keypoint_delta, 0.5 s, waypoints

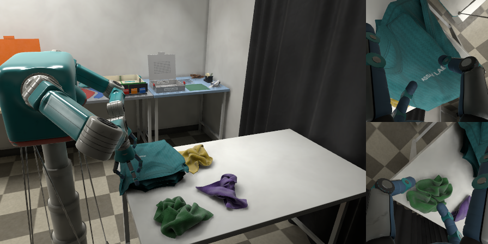R -194 613 918, 17 98 7, 88 -19 44, 50, tips 0 -32 123, 94 0 110, 0 32 123, -96 0 108. L -260 641 1175, 17 98 6, -94 18 -28, 50, tips 0 31 123, 90 0 114, 0 -32 123, -96 0 108. Base. Camera 1615, 1 39 92, 100 -3 0

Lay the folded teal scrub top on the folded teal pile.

R458535464519499514514491499t500500500i502500498m500500500r500500500 L512559428521500501508493509i504500496m500500500r500500501 B500500500
